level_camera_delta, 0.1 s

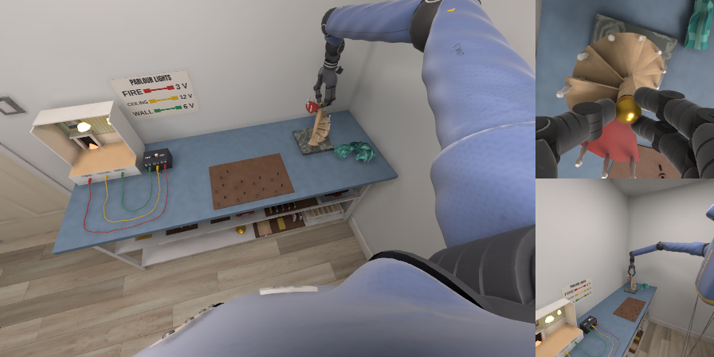R 275 654 947, 0 100 0, 45 0 -89, 14, tips 0 -19 176, 15 18 178, -15 18 178. Base. Head -14 54. Camera 935, 0 82 58, 100 0 0

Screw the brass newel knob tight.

R501500500500556500486t500508497i500491497m500495498
